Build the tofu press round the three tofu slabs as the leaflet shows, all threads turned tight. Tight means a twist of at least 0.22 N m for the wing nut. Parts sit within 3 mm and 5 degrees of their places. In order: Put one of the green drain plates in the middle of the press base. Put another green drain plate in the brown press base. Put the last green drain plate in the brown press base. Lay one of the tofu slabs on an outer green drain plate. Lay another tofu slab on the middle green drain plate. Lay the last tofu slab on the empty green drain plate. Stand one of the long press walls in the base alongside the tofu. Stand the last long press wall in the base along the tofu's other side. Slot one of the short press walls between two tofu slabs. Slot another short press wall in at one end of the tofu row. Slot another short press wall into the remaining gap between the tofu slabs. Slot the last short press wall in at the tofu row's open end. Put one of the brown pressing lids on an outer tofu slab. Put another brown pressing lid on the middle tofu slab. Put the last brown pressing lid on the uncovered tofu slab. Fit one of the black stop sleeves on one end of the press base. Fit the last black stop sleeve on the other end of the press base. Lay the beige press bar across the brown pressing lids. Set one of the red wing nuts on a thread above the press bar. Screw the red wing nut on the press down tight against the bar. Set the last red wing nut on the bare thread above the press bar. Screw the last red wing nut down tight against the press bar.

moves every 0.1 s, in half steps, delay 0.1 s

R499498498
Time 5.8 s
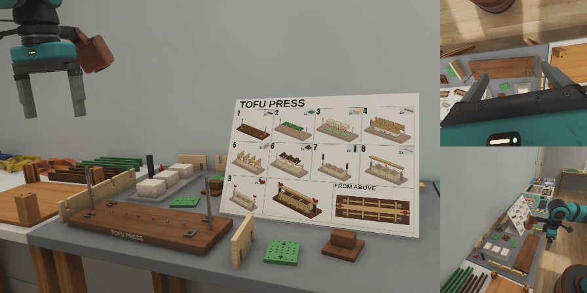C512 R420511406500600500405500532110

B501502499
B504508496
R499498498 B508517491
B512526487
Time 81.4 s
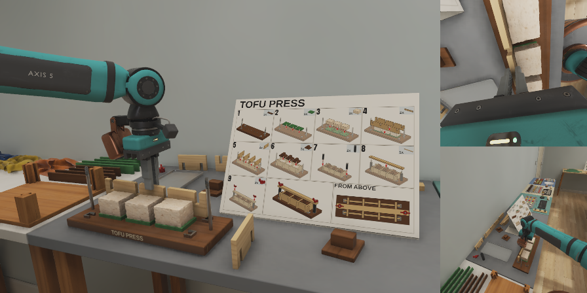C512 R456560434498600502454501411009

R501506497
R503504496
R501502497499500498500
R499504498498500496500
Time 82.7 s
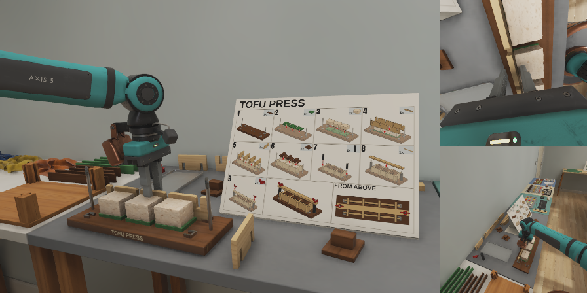C512 R456563433500600500454500411039

hold
hold
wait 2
R502472504
R509450513502500499500
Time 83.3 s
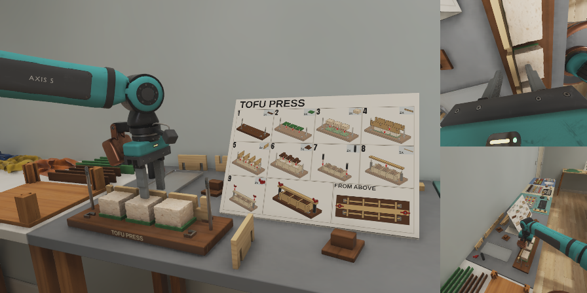C512 R456563434500600500454500411049

R530432536504498498500
R552434561505498497500
R572444582507498496500
R581454593509498495500
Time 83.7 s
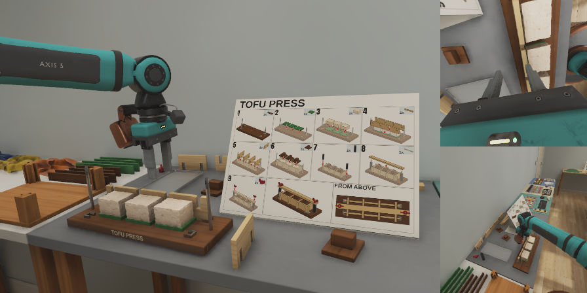C512 R462552441501600503455503411049

R585464598509498495500
R587470602509498496500
R589476603509498496500
R589478603510498493500
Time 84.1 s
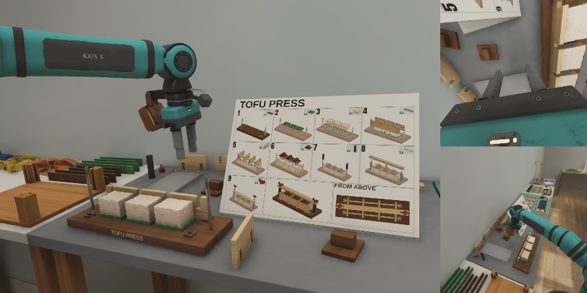C512 R478546458503600507456508411049

R588478602510498493500
R587478602511498495500
R587478602511498495500
R588480604511498495500
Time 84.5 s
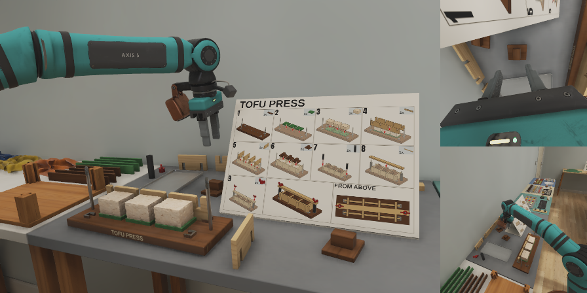C512 R494542476506599513457514411049

R587482603510498493500
R586490603511496495500
R587506601509496496500
R585524597509498496500
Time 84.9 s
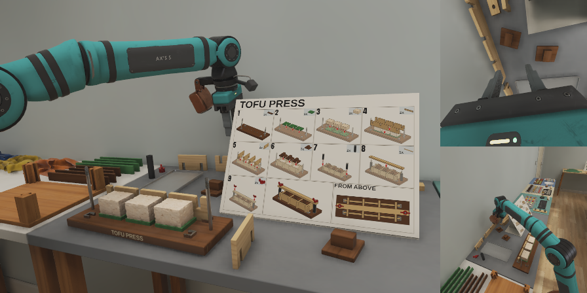C512 R509540495508598519459520411049

R573550583508498494500
R556568567
R534574542
R517568523504500498500
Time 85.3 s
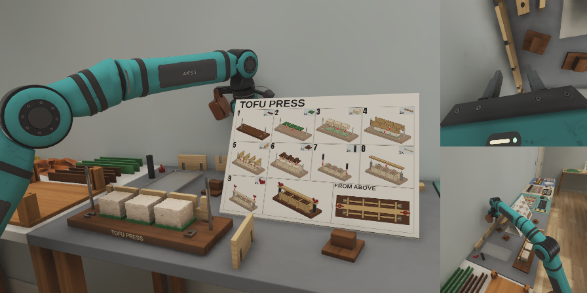C512 R522549509510597523461525411049

R504550509
R499530503
R498514501
R498508501
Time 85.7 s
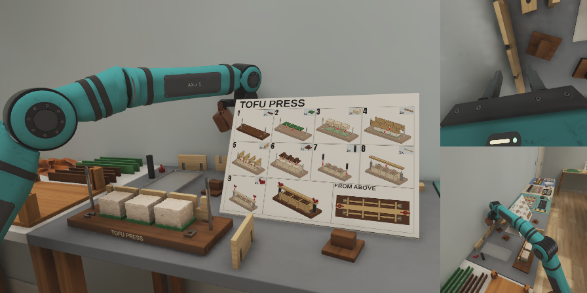C512 R524558511510597524461526412049

hold
hold
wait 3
R497512499
R497530499
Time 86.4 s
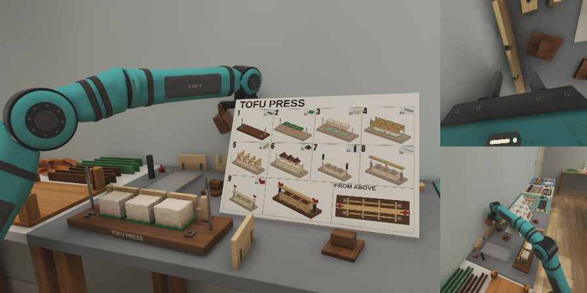C512 R524559511510597524461526412049

R497540499
R497538499
R497528499
R497518499
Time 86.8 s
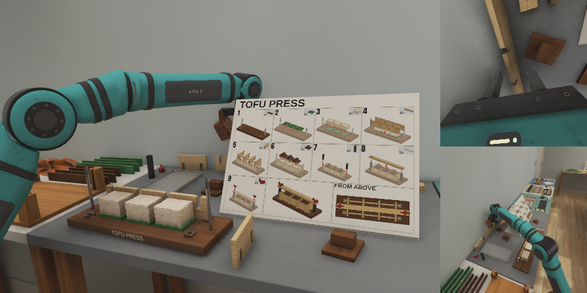C512 R524566511510597524461526412049

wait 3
R496496500500500500460
R496496500500500500460
R497496499500500500460
hold
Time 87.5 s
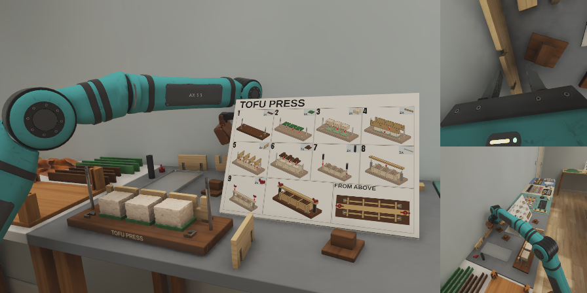C512 R524568511510597524461526412049

R498498501
R498498501500500500460
hold
hold
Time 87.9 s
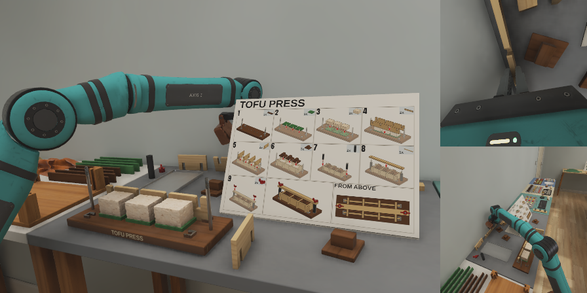C512 R524568511510597524461526412010

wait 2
R488474497
R475450494
R447430484496500500500
R418426478494502501500
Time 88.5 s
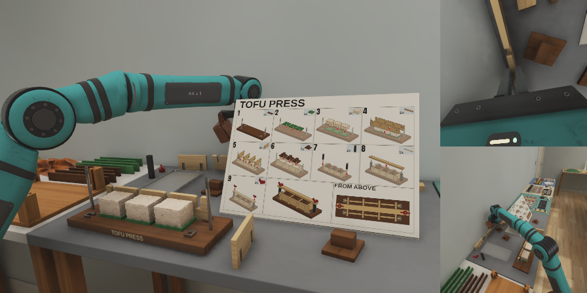C512 R523565511510597524461526412009

R395434470493502503500
R382442465493502503500
R376452459491502504500
R373458459490502502500
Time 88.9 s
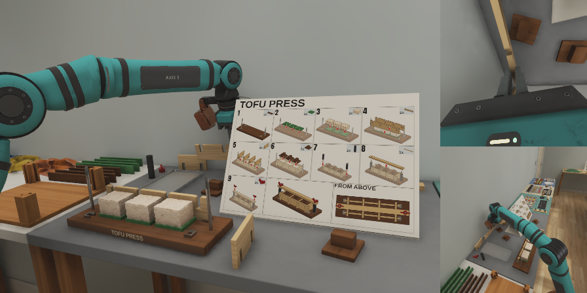C512 R507554506509598520459522411009

R375462454491502504500
R376464452491502504500
R376466447491502504500
R379464444491502504500
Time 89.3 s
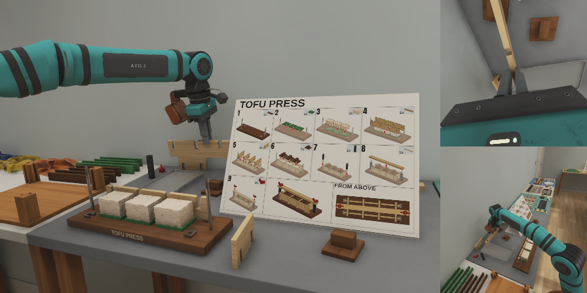C512 R482547497508599514458516411009

R381464439491502504500
R382464434491502504500
R386466428491502504500
R391464422490502503500
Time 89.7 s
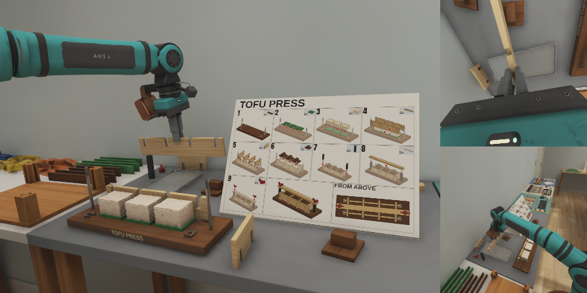C512 R464542488506599509457511411009

R398464414490502503500
R405464406491502504500
R417464396491502504500
R431464387491502504500
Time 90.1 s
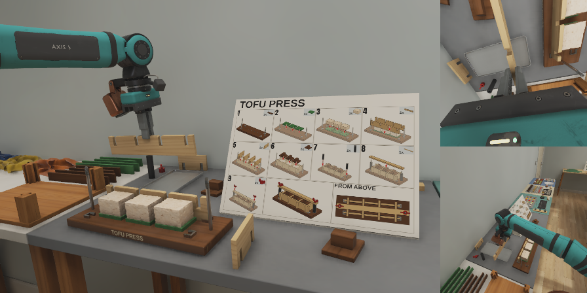C512 R445536474505600503456505411009

R451466379493502504500
R470466374
R495470370
R512476370
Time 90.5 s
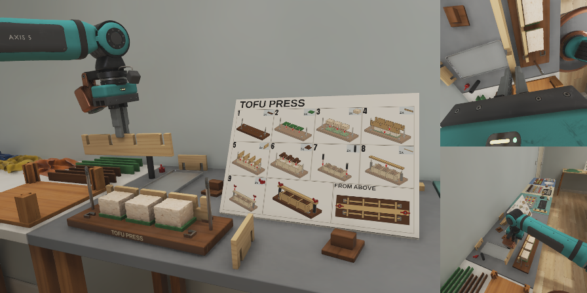C512 R435530450502600500455501411009

R532496374
R545518381
R550550396
R549578415
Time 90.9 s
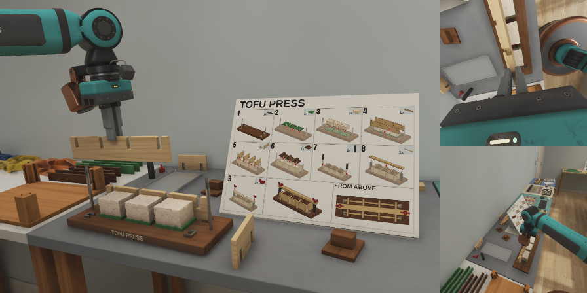C512 R439529431502600500455501411009

R537598441
R527606461
R516596478
R507578487
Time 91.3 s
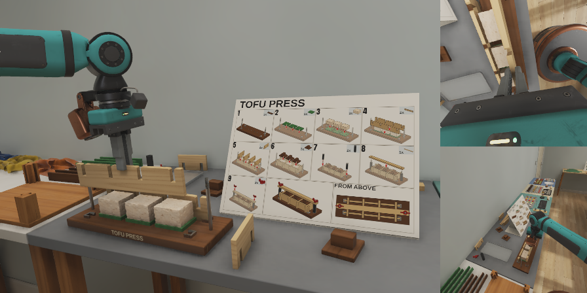C512 R446545419502600499454500411009

R502552495
R499532498
R499516498
hold
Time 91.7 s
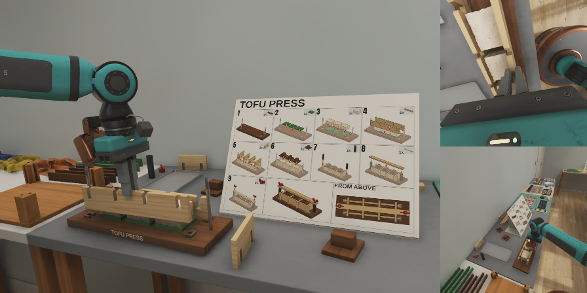C512 R448557418502600499454500411009

R499500498
hold
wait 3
R497500499
R499504498
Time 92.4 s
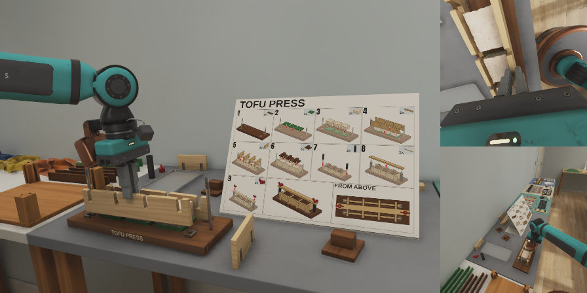C512 R448558418502600499454500411009

R499508498
R499510498
R497510499
R496506500
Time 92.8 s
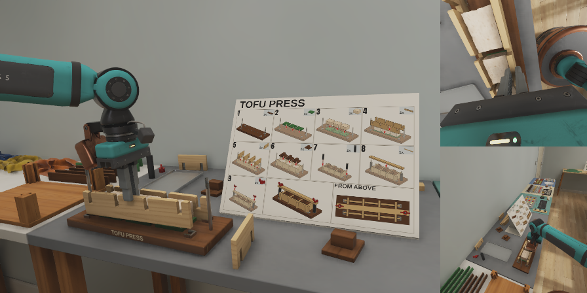C512 R448560418502600499454500411009

R495504503
R494504501
R497504499501500502500
R499504498502500504500
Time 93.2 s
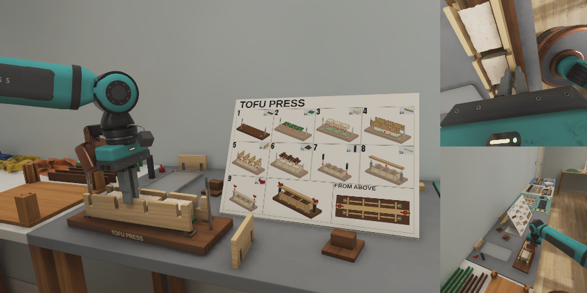C512 R447561418502600499454500411009

R502504499502500504500
hold
R499500498
hold
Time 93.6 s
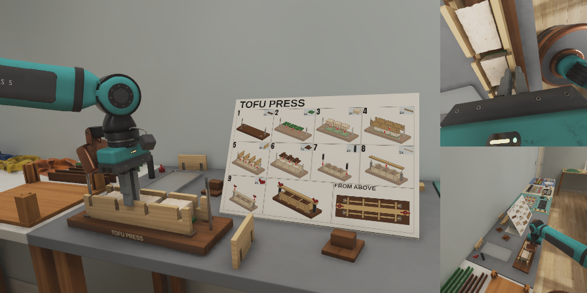C512 R448562418501600500454500411009

hold
hold
R499498498500500500519
hold
hold
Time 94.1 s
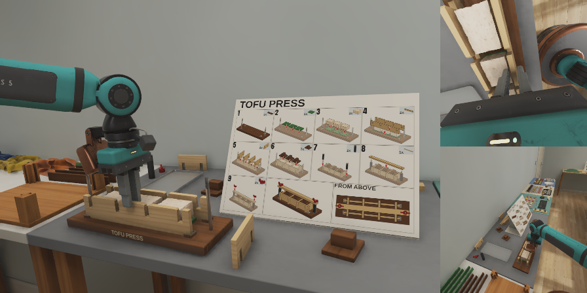C512 R448562418500600500454500411027

hold
hold
hold
R504474495500506500500
R516450492500514500500
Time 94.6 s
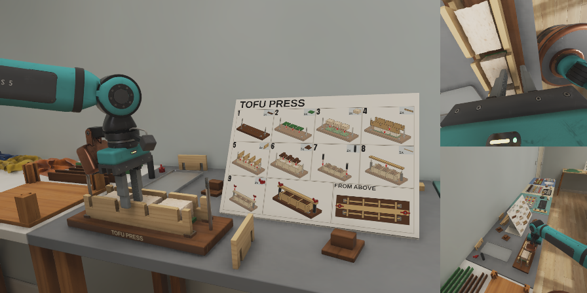C512 R448562418500600500454500411028

R543430480500532500500
R572430465500552500500
R596440454500570500500
R609450448500580500500
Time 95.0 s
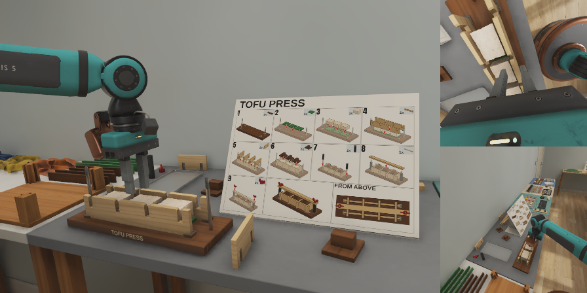C512 R456551414500600500436500423028

R613460445500582500500
R614466446498584499500
R612474445498584499500
R613482446498584499500
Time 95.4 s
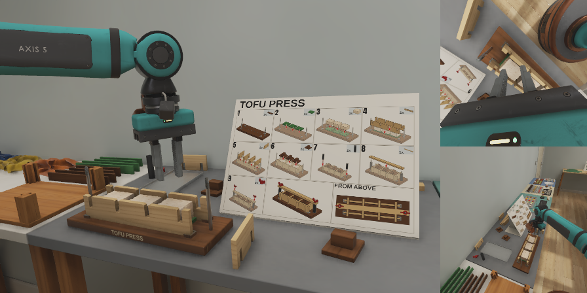C512 R474545406500600500409500458028

R613498445501582498500
R610516448500580498500
R596544454500572498500
R577566464498558498500
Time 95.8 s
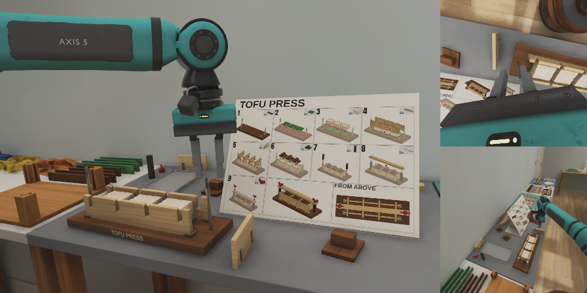C512 R494544396500600501400500508028

R548576476498538498500
R523570487499520498500
R507552495
R501532497
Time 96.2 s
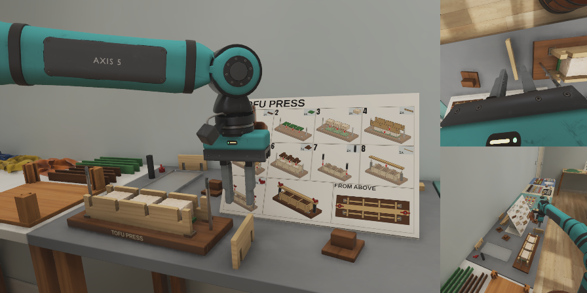C512 R506558391500600500407500536028

R497516499500500500500
R497506499
hold
hold
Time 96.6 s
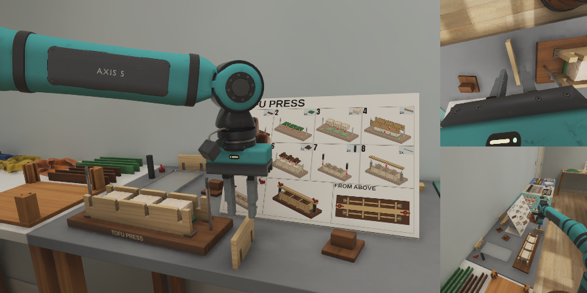C512 R506561391500600500407500536028

R498498501
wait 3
R498510501
R496522501
R496530501
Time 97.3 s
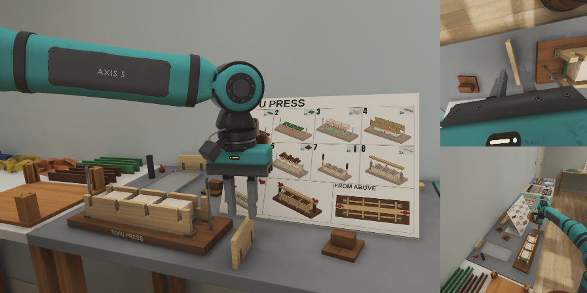C512 R506562391500600500407500536028

R496528501
R498520501
R497512499
R497506499
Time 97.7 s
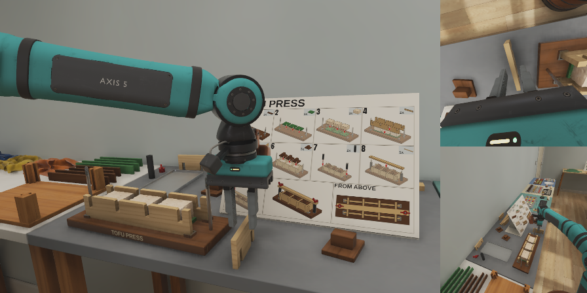C512 R506567391500600500407500536028

hold
hold
hold
R498496501499500498472
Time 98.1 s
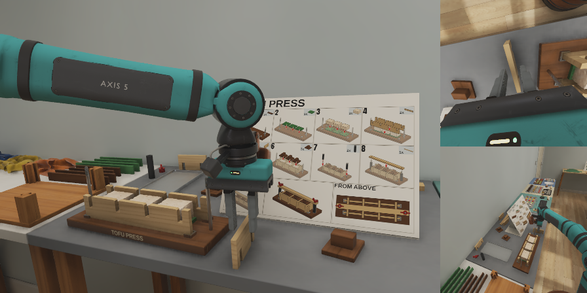C512 R506568391500600500407500536028

hold
hold
R497498499
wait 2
R497474499
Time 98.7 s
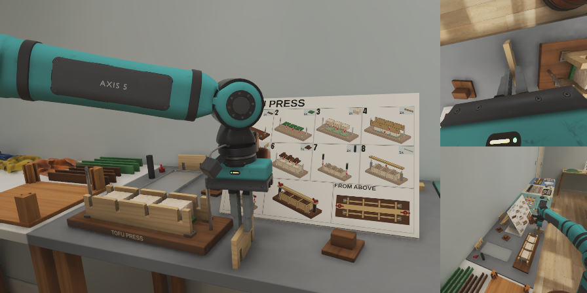C512 R506568391501600500407501536009

R496448501
R493414503
R490394506
R484380508
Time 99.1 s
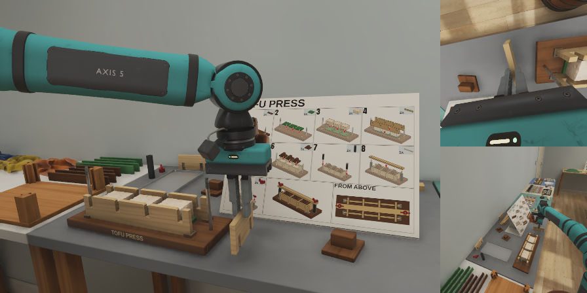C512 R505556392501600500407501536009

R475378514500502500500
R460384524
R447396534500504500500
R428420546500504500500
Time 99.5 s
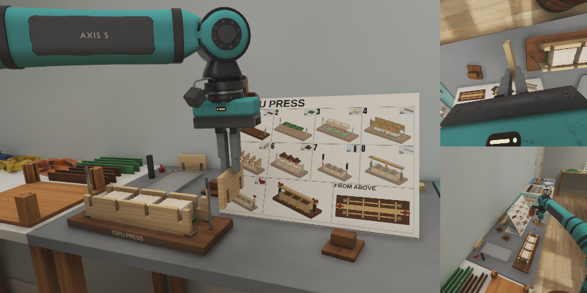C512 R501538395501600500407501537009

R412446555500506500500
R400482563501506502500
R398508567503508501500
R398530566
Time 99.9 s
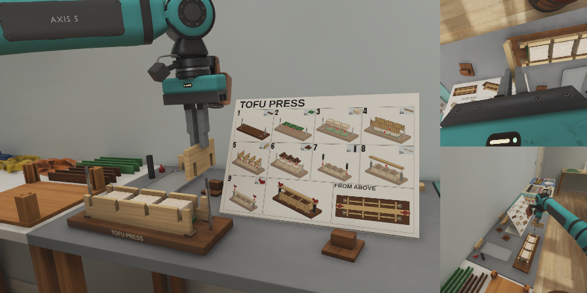C512 R486531404501600499409501540009

R400540565500506500500
R406544559500506500500
R415548553501506502500
R433548541503504501500
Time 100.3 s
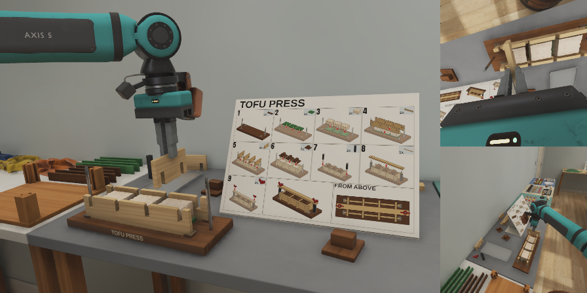C512 R469538416501600499410501544009

R451544531
R470536517500502500500
R486524507500502500500
R494514501
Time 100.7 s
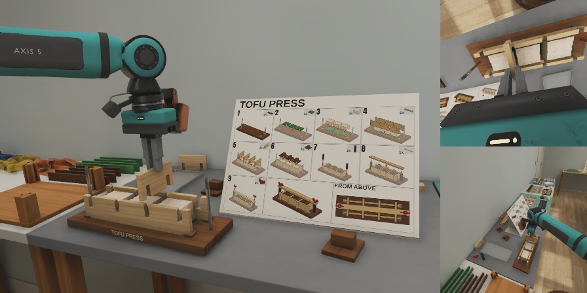C512 R461546421500600500411500546009

hold
hold
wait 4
R500500500
R498504501499500498500
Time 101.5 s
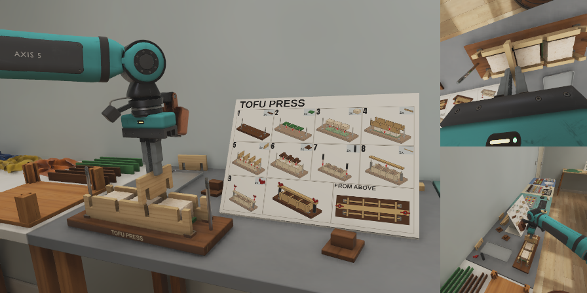C512 R461547421500600500411500546009

R497508499
R497510499
R497512499
R497512499
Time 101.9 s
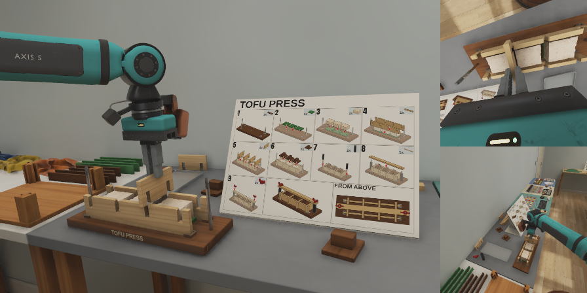C512 R461549421501600500411501546009

R497512499
R497512499
R497512499
R497512499
